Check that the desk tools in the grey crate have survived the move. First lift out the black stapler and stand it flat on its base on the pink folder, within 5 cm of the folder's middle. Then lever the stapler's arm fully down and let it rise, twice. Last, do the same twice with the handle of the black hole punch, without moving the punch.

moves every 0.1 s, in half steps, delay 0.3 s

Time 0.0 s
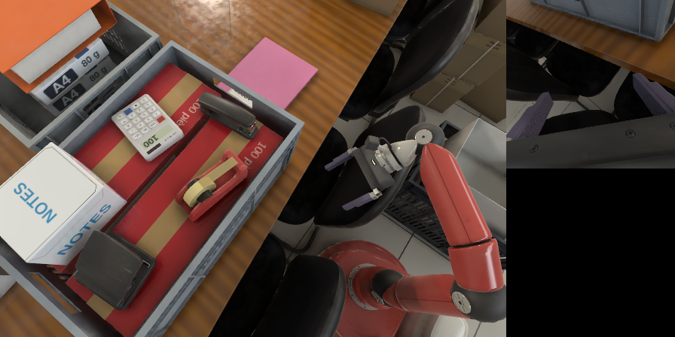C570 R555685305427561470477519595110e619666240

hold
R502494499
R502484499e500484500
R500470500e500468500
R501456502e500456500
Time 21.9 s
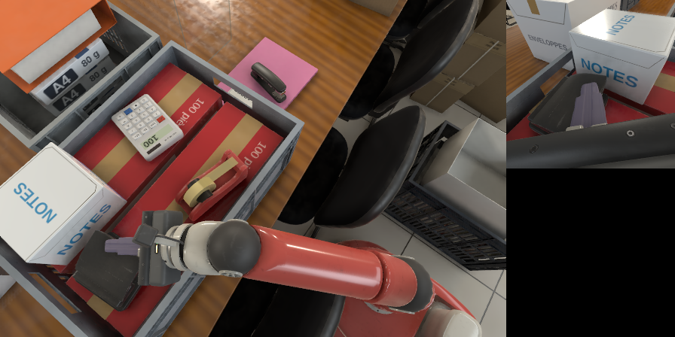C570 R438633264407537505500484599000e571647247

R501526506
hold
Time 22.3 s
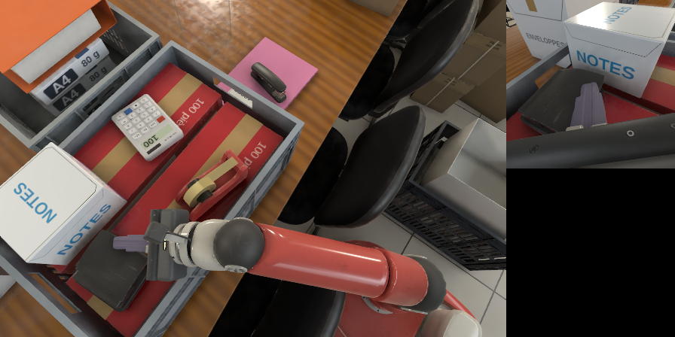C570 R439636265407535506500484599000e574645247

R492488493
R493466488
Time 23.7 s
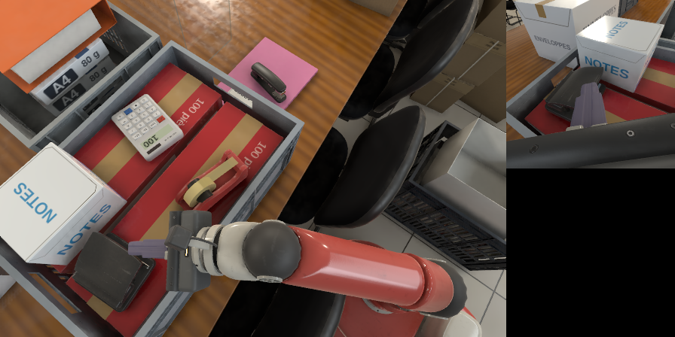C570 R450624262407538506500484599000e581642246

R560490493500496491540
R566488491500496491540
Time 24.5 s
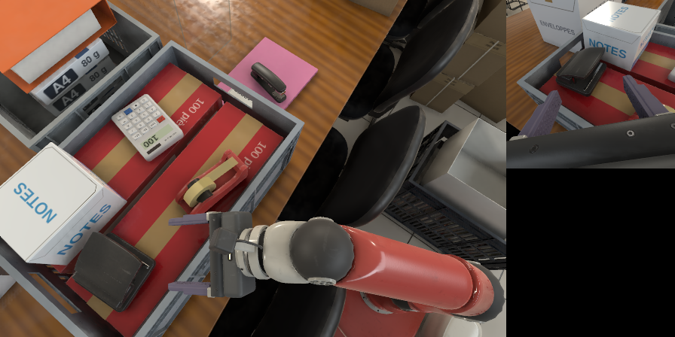C570 R468622259411546503495485599092e594638244

hold
hold
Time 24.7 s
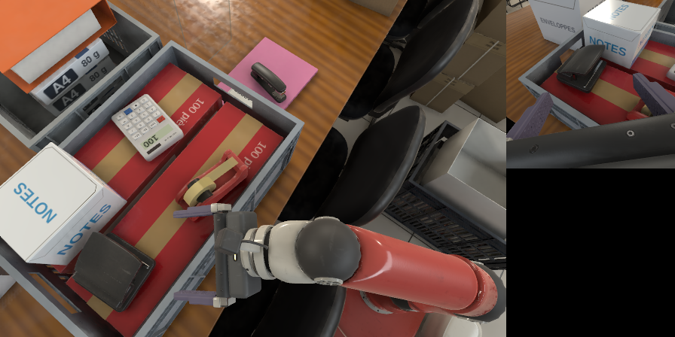C570 R469621259412547502494485599109e595638244

hold
hold
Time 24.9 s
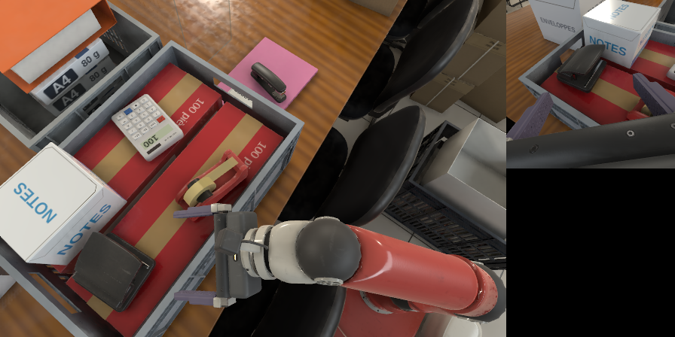C570 R469621259412547502494485599109e595638244

hold
hold
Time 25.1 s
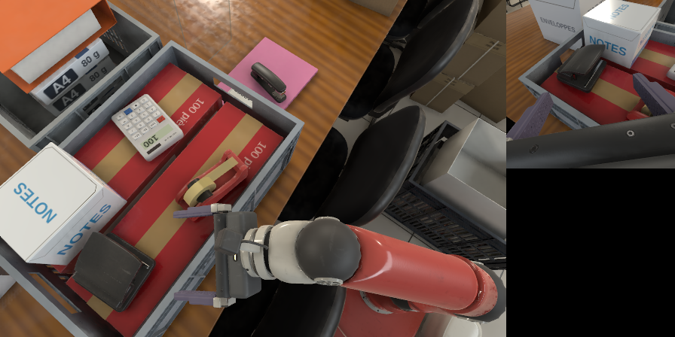C570 R469621259412547502494485599109e595638244

hold
hold
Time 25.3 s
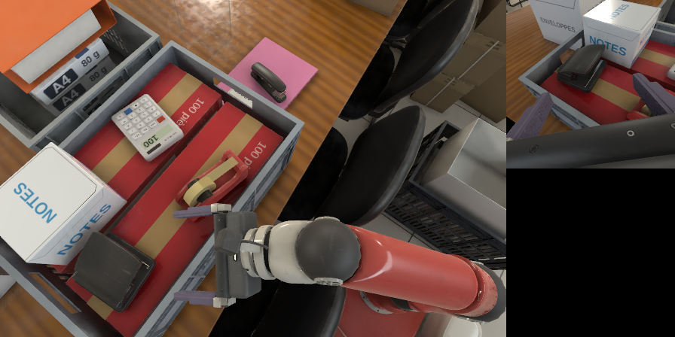C570 R469621259412547502494485599109e595638244

hold
hold
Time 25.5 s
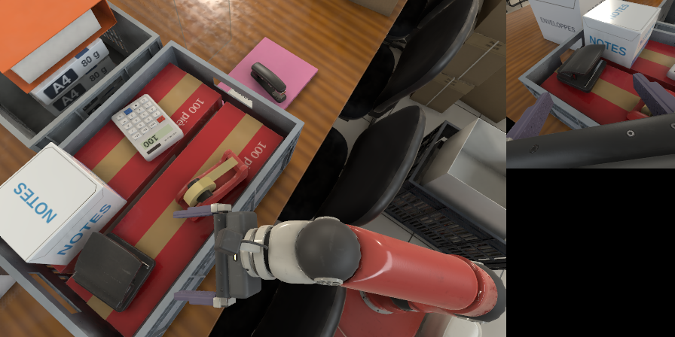C570 R469621259412547502494485599109e595638244

done
